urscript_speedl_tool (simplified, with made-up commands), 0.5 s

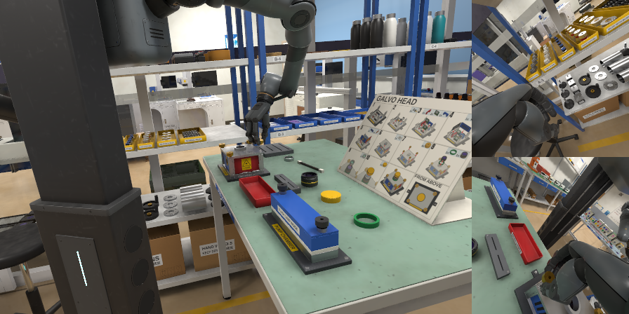R 67 241 1043, 0 100 -1, -72 0 -70, 18, tips 17 29 123, 25 63 124, 6 62 124, -14 42 56. L -591 289 1116, 1 100 0, 46 -1 -89, 12, tips 16 -32 123, 25 -61 124, 6 -61 125, -13 -40 67. Base. Camera 377, -2 28 96, 100 8 0

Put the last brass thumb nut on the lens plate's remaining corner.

right: speedl(in_tool([-0.004, -0.008, 0.050, 0.01, -0.03, 0.01]), a=5)
right: rq_move(250)
right: set_thumb([0.000, 0.000, 0.000])
right: set_index([0.000, 0.000, 0.000])
right: set_middle([0.000, 0.000, 0.000])
right: set_ring([0.000, 0.000, 0.000])
left: speedl(in_tool([0.000, 0.000, 0.000, 0.00, 0.00, 0.00]), a=5)
left: rq_move(222)
left: set_thumb([0.000, 0.000, 0.000])
left: set_index([0.000, 0.000, 0.000])
left: set_middle([0.000, 0.000, 0.000])
left: set_ring([0.000, 0.000, 0.000])
set_base([0.000, 0.000, 0.000])
